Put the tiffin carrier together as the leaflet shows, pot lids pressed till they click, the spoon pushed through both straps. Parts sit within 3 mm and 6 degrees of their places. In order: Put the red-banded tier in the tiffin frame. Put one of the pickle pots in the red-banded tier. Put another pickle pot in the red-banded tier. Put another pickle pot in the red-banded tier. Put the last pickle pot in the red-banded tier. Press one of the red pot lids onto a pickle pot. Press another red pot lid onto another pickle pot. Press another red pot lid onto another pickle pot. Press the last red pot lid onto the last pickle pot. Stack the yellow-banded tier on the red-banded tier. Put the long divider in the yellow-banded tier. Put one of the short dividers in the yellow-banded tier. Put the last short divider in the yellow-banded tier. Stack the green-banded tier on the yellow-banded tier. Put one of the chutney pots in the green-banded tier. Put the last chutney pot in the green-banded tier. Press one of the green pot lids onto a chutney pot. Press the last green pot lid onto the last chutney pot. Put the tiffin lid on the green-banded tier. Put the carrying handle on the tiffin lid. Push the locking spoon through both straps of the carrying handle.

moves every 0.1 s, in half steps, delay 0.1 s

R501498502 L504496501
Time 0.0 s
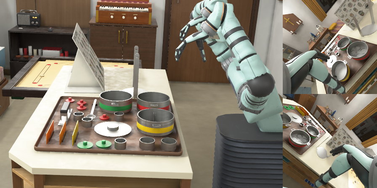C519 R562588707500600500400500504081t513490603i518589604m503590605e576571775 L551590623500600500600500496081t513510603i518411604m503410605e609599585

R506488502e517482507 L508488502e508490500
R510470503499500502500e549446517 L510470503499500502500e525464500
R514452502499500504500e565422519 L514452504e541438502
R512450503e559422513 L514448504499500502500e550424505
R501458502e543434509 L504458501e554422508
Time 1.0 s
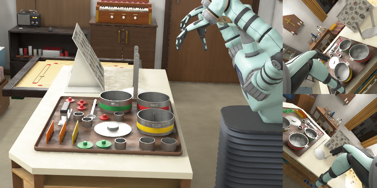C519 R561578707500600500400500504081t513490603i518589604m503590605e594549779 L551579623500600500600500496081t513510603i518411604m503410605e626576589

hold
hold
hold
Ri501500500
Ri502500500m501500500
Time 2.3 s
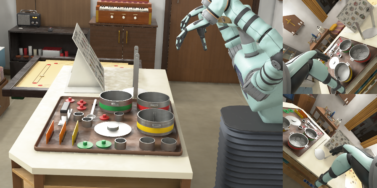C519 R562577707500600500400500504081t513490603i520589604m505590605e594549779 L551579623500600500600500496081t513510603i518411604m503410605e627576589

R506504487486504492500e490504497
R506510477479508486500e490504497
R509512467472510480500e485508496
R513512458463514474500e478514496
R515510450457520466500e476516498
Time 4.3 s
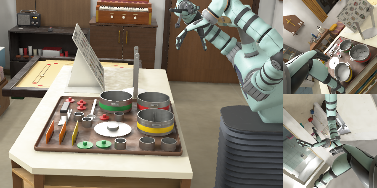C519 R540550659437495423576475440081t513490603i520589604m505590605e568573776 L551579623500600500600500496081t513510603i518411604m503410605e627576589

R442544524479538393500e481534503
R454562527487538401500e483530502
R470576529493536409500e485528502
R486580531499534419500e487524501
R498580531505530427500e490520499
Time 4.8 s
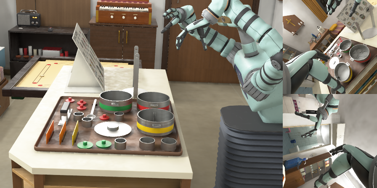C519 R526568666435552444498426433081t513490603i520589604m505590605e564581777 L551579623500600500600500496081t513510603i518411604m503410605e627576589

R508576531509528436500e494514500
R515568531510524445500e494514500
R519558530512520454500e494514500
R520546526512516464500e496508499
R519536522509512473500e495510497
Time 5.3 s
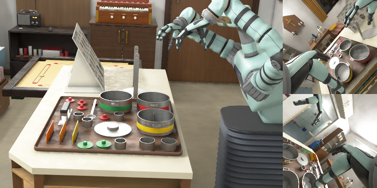C519 R529588675462585463447447434081t513490603i520589604m505590605e562585778 L551579623500600500600500496081t513510603i518411604m503410605e627576589

R514524516509508482500e494510498
R510514511505504489500
R505504505502502494500
hold
hold
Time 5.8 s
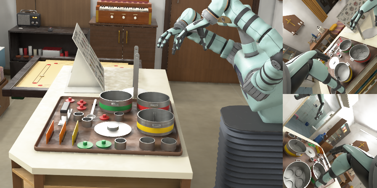C519 R531594678471591469438458434081t513490603i520589604m505590605e561586778 L551579623500600500600500496081t513510603i518411604m503410605e627576589

hold
hold
R503496503
R505494503
hold
R503494503
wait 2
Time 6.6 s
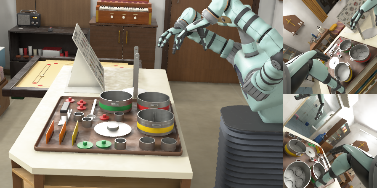C519 R532594678471591469438458434081t513490603i520589604m505590605e561586778 L551579623500600500600500496081t513510603i518411604m503410605e627576589

E497501
E481506
E452516
E417527
E388537
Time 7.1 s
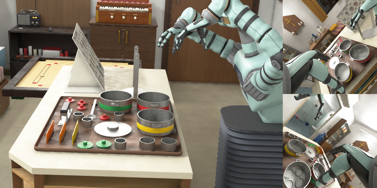C519 R532594678471591469438458434081t513490603i520589604m505590605e561586778 L551579623500600500600500496081t513510603i518411604m503410605e627576589

E370543
E367544
E378540
E403532
E438520
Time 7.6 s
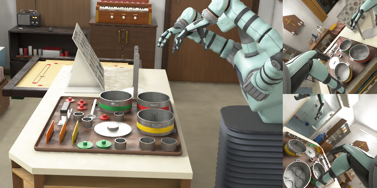C519 R532594678471591469438458434081t513490603i520589604m505590605e561586778 L551579623500600500600500496081t513510603i518411604m503410605e627576589

hold
hold
hold
hold
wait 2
R503520500t500501500m500499500 L510504490500492500500
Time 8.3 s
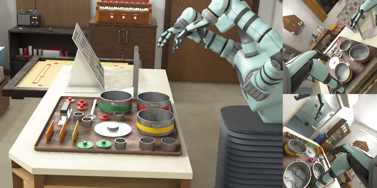C519 R532594678471591469438458434081t513490603i520589604m505590605e561586778 L551579623500600500600500496081t513510603i518411604m503410605e627576589

R502548496t500502501i500495501m500497500 L515514477500482500500
R501572492t500508501i500489501m500492500 L519520469500474500500
R501586489t500512501i500486501m500488500 L522524461500468500500
R501594489t500514501i500488500m500488500 L526528456497464500500
R501596489t500512500i500489500m500488500 L527530454497464500500
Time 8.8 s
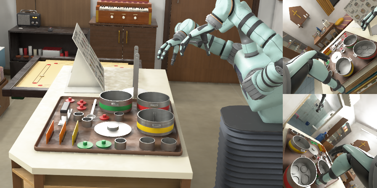C519 R531609676471591469438458434072t513496605i520579606m505583605e558594778 L554584616499600501599501514081t513510603i518411604m503410605e631580586

R501590492t500511500i500489500m500488500 L525526458499466498500
R502578493t500512500i500488500m500488500 L521522462499470498500e531504503
R501558494t500512500i500488500m500488500 L517516470500476500500e516510497
R501540494503500500500t500510500i500489500m500488500 L513512481500484500500e507508496
R502522499t500510500i500494500m500495500 L510504490497492500500
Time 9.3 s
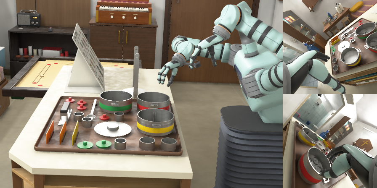C519 R531632673471591469438458434036t513514605i520562606m505564605e555609777 L560591605499600501591500542081t513510603i518411604m503410605e643581588

R503508500t500504500i500496500m500495500 L505500496497496500500
Rt500504500m500496500
Rt500504499i500497499m500497499
Rt501513496i499493498m500493498
Rt500501500i500501500m500499500
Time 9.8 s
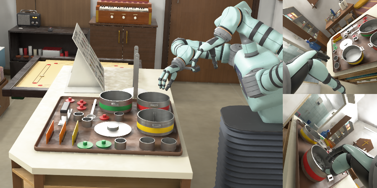C519 R531635673471591470438458434019t513523605i520554605m505555605e555611776 L561593604500600500589501546081t513510603i518411604m503410605e644581588

Ri500502501
Ri501504501
hold
Rm500501500
hold
R504498502
hold
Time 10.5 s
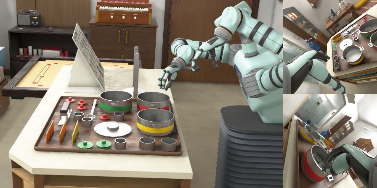C519 R531635673471591470438458434018t513524605i520555605m505555605e555611776 L561593604500600500589500546081t513510603i518411604m503410605e644581588

hold
L505494503
hold
L505494503
hold
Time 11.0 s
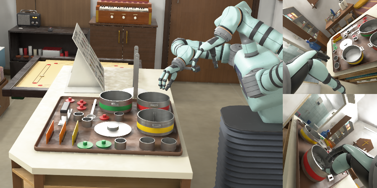C519 R531636673471591470438458434018t513524605i520555605m505555605e555611776 L562592604500600500589501546081t513510603i518411604m503410605e644581588

hold
R503514500497500500500
R502530499
R502534499498500501500
R501532502t500504500i500497500m500497500
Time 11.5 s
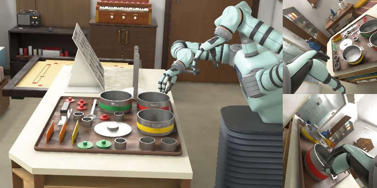C519 R531640672471591469438458434018t513524605i520555605m505555605e555614776 L562592604500600500589500546081t513510603i518411604m503410605e644581588

R503524503t500506500i500495500m500495500
R504514502i500495500
R503506500t500506500i500494500m500495500
Rt500505500i500494500m500495500
R501498502t500502500i500494500m500495500
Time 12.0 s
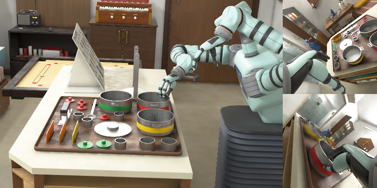C519 R531646672471590469438457434006t513530605i520549606m505549605e554620776 L562592604500600500589501546081t513510603i518411604m503410605e644581588

Rt500499500i500494500m500495500
Rt500501499i499498499
Rt501516494i497492496m499495497
Rt504529487i496485493m499491494
Rt506537479i495482490m499486491
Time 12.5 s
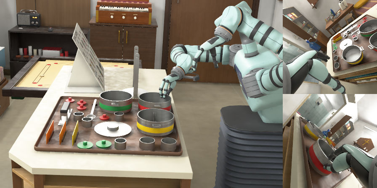C519 R531646672471591469438457434001t512531605i520544606m505545605e554620776 L562592604500600500589501546081t513510603i518411604m503410605e644581588

Ri496485492m499485490
Rm499483489
Rt507533481
Rt507532481i496484492
hold
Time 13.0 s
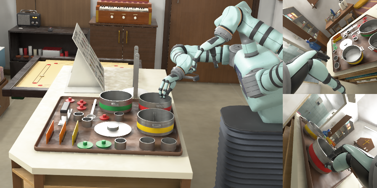C519 R531646672471591469438458434000t511535604i519544605m505546605e555620776 L562592604500600500589500546081t513510603i518411604m503410605e644581588

R504494502
hold
hold
hold
R503470503
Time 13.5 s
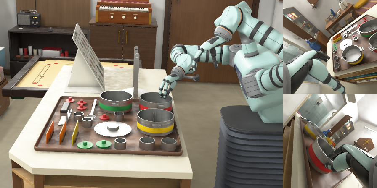C519 R531646672471591469438458434000t511535604i520543605m505546606e555619776 L562592604500600500589500546081t513510603i518411604m503410605e644581588

R504442507e502458506
R508422522
R512410539
R512406549t508532481m499482488
R511404551
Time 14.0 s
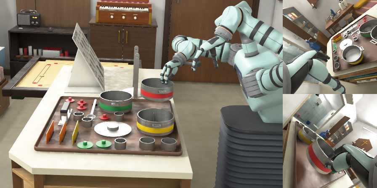C519 R532628678471591469438457434000t511535604i520543605m505546606e556608780 L562592604500600500589501546081t513510603i518411604m503410605e645581588

R512402549
R514402548500498500500
R515402550
R512402552
R507404556
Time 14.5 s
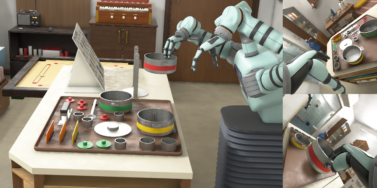C519 R534603692471591469438458434000t512535604i520543605m505546605e562593792 L562592604500600500589500546081t513510603i518411604m503410605e645581588

R500410560
R485426570
R468446581498498501500
R452470586
R441486585
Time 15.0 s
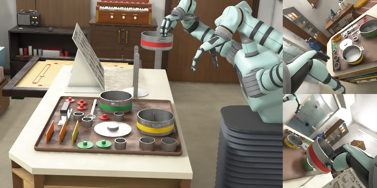C519 R528584710471590468439457433000t512535604i520543605m505546605e570587803 L562592604500600500589501546081t513510603i518411604m503410605e645581588

R438494582
R441498580
R456510563
R472522544
R487524521
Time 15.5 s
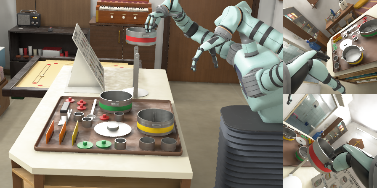C519 R512585729472590468439457433000t512534604i520543605m505546605e572594810 L562592604500600500589501546081t513510603i518411604m503410605e645581588

R498520507
R503510500
Rt508532481m498481487
hold
hold
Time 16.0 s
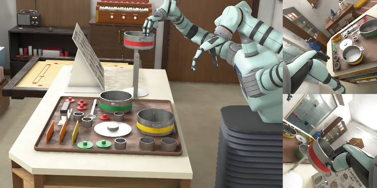C519 R510589730471590468439457433000t512534604i520544605m505546605e572597812 L562592604500600500589501546081t513510603i518411604m503410605e645581588

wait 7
R503498500
hold
hold
hold
R503494500500508500500
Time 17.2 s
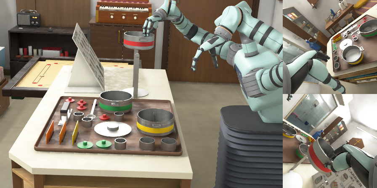C519 R510590730471590468439457433000t512534604i520544605m506546605e572597812 L562592604500600500589501546081t513510603i518411604m503410605e645581588

R504494499500516500500
R506496498502520499500t509532482i496485492
R506496498500520497500
R506494498500514500500
R506496501500508500500
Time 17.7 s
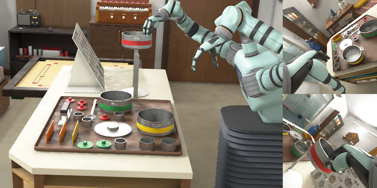C519 R511590730469591474429459443000t514535604i519545605m506545605e573594811 L562592604500600500589501546081t513510603i518411604m503410605e645581588

R504496502500504500500t506531482i497482491
hold
Rt500529483i497480490m499486491
Rm499490493
Rt494527484i496479489m499494496
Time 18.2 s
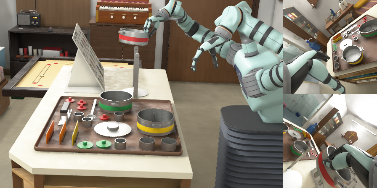C519 R511590730468591475427460445000t523538603i518546606m504535599e573593811 L562592604500600500589500546081t513510603i518411604m503410605e645581588

Rt491526484m500498499
hold
Rt489526484m500499499
Rt488527484i495481491
hold
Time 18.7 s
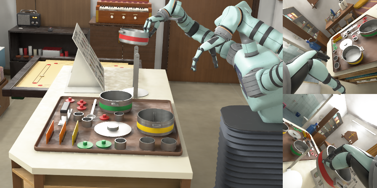C519 R511590730468591475427460445000t524538603i520546605m504536600e573593811 L562592604500600500589501546081t513510603i518411604m503410605e645581588

Rt487527484i495481491
R503496500501494502500t486527483i495480490
R501494502503484500500
R500494503503476500500t485527483i495479489
R500496503502472499500
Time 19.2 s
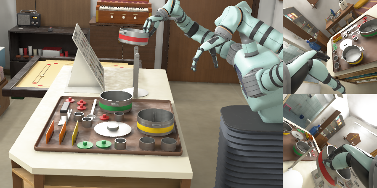C519 R511589730471592474432461438000t522538603i519546606m504537601e573594811 L562592604500600500589501546081t513510603i518411604m503410605e645581588

R500496500503470497500t485526483i496478488
R500494500506468498500i496479489
R500494500504466499500t485527483i496481490m501495498
R498496501504466499500
R498496501504466499500t486528482i496482491m501494496
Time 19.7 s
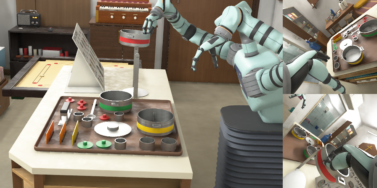C519 R510589729481594470453465419000t521537603i520546606m503540602e569597807 L562592604500600500589501546081t513510603i518411604m503410605e645581588

R500494500504466499500i495483492m502490494
R500494500504466499500i494482491m502488492
R500496500503466497500i495480490m501489493
R500496500503468497500
R500494500504472499500t488529482i494482492m500489494
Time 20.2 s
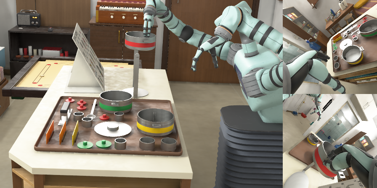C519 R510589729493595470482469407000t519536604i521546606m504543604e564598798 L562592604500600500589501546081t513510603i518411604m503410605e645581588

R501494502504478499500m500488492
R503496500503484500500e487500469
R503496500500490500500t492528483i494482491m500486491
R503496503500494500500t498525485i495486492
Rt518522488i497493496m497482490e491504486
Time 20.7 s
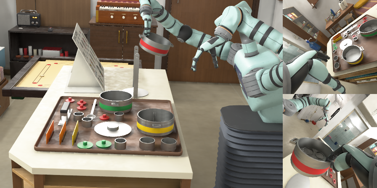C519 R509589729499596472497472404000t496549595i517532600m506544604e561596790 L562592604500600500589501546081t513510603i518411604m503410605e645581588

R504496502502498499500t520513495m498488493
R503498500t520509497
Rt515506498i500499500m499494496
hold
Rm499493496
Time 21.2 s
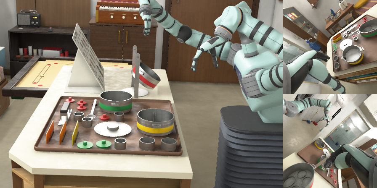C519 R509589729500596472499472404000t501558591i516528598m505536600e560596788 L562592604500600500589500546081t513510603i518411604m503410605e645581588

hold
Ri500499500
Rt516507497m499492495
Rt515502501i501502501m500495497
Rt514495505i501505503m500499499
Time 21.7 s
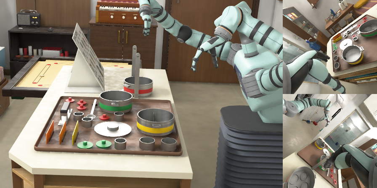C519 R509589729500596472499472404000t499557591i516527598m505537601e560596788 L562592604500600500589500546081t513510603i518411604m503410605e645581588

Rt514489509i502509505m502503502
R503498500500502500500t516484511i503511506m503508504
R506504498498510501500t513482510m502508503
R507512496498520501500t510483509m502507502
R509520495498528501500
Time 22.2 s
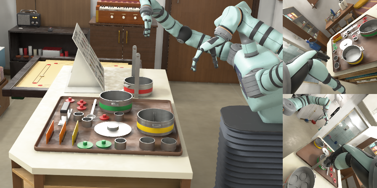C519 R510590728498596472493472404000t501552595i519540605m506539603e560597790 L562592604500600500589500546081t513510603i518411604m503410605e645581588

R511526491498532504500t509484509m502507502
R510530490498536504500t509484509
R510530490497536503500t509485508m502507501
R512530490495534504500m502506501
R511530488495536504500t506486506m503506502e513522525
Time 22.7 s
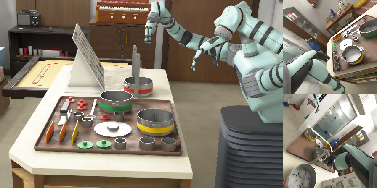C519 R511598726486595473464470412000t501548597i520540605m507541603e564605802 L562592604500600500589500546081t513510603i518411604m503410605e645581588

R510530490497536503500t505483506i500503501m503508503
R511528488497536503500t504476506i501509501m503514504
R511530488498536504500t504473505i501512501m503517503
R510530490498534504500t506482502i500512500m500511501
R510530490498536501500t505491501m499505500
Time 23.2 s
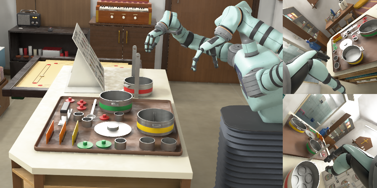C519 R513608723474594477437466430014t505526603i520547607m510556607e567607808 L562592604500600500589501546081t513510603i518411604m503410605e645581588

R510530487498536501500t505498501m498500499
R510528487498536504500m498498499
R510528487498536504500t502502500
R510530487497536503500m498498500
R508530488497536503500
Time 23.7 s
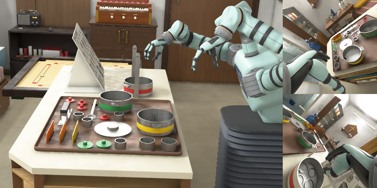C519 R515617719466593486418463456022t511521604i520554606m507558606e566606806 L562592604500600500589501546081t513510603i518411604m503410605e645581588

R508528488497536503500t501501501
R511530488497536503500m500499500
R510530487500536503500
R510530487500536503500t501501500m500499500
R510530487497538503500t501502500m499499500
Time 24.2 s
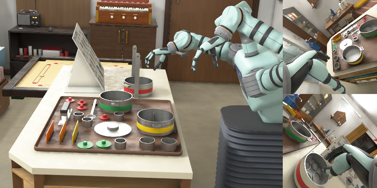C519 R517626716460592497409460487020t512523605i520554606m506556606e561604797 L562592604500600500589501546081t513510603i518411604m503410605e645581588

R508528488497536503500
R507524489500532503500t501501500
R508522491500528503500
R506514495498520501500
R505506496498514501500
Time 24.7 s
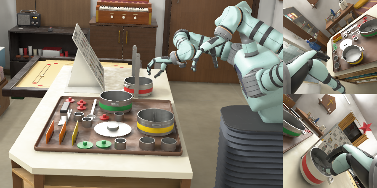C519 R519634713459591507411458515018t513524605i520554606m505555606e557601783 L562592604500600500589500546081t513510603i518411604m503410605e645581588

R504504499
R503500500500504500500
hold
R503498500500502500500
R503500500
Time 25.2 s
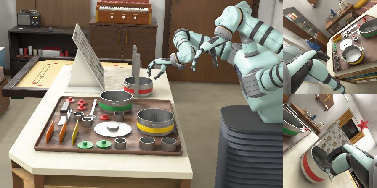C519 R519635713459591509412458520018t513524605i520554606m505555606e557599779 L562592604500600500589500546081t513510603i518411604m503410605e645581588

R504500502500502500500
R504498502
hold
hold
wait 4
R503514503498500501500
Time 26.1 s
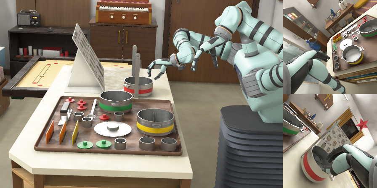C519 R519635713459591510412458521018t513524605i520554606m505555606e557599778 L562592604500600500589500546081t513510603i518411604m503410605e645581588

R503532503
R503538503
R503534503t500503500i500496500m500496500
R503524500t500505500i500494500m500494500
R503514500t500505500i500494500m500494500
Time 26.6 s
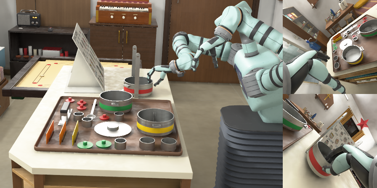C519 R519644713459591509412458521015t513525605i520553606m505553606e556603778 L562592604500600500589500546081t513510603i518411604m503410605e644581588

R504506502t500505500i500493500m500494500
R504502502t500505500i500493500m500494500
R501498502t500505500i500493499m500494499
Rt500502500i500496499m500496499
Rt501509496i499493497m500497497
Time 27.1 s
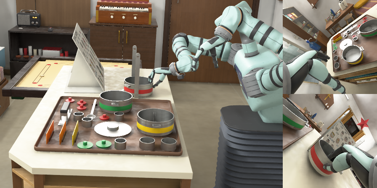C519 R519646713459591509412458521003t513530605i520545606m505545606e556605778 L562592604500600500589501546081t513510603i518411604m503410605e645581588

Rt502518492i498492496m499494496
Rt503523489i497489495m499491494
Rt502522491
Rt502520491m499491495
hold
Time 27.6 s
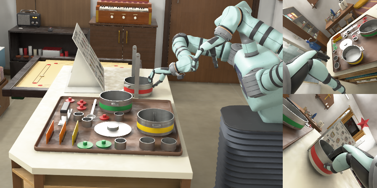C519 R519646713459591509412458521000t513532604i520544605m506544605e556605778 L562592604500600500589500546081t513510603i518411604m503410605e645581588

hold
R503488503
R504480505
R504478505
R504480505
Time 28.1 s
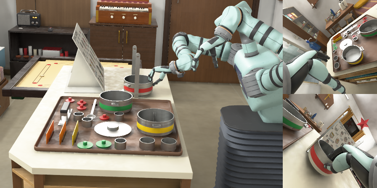C519 R519644713459591509412458521000t513532604i520544605m504545605e556604779 L562592604500600500589500546081t513510603i518411604m503410605e645581588

hold
hold
hold
hold
hold
hold
